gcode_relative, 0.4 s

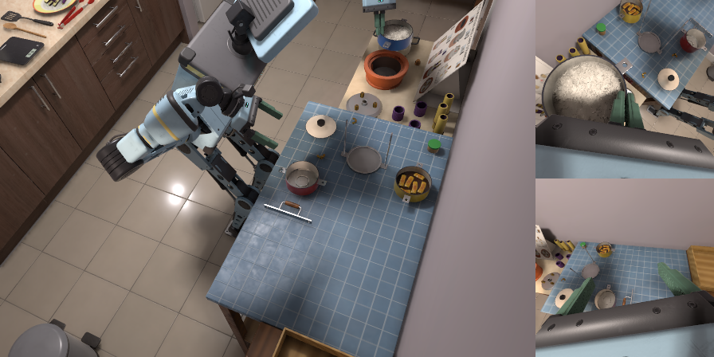R 379 -310 453, 78 17 -60, 30 -95 12, 110. L 488 385 296, 28 -50 -82, -87 -50 0, 4. Base. Camera 764 -1016 1376, -30 49 -82, 91 41 -9

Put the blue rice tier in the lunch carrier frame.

T2 G91 G1 X7.0 Y-46.3 Z-7.4 A-0.1 B0.3 C-11.4 S0.0
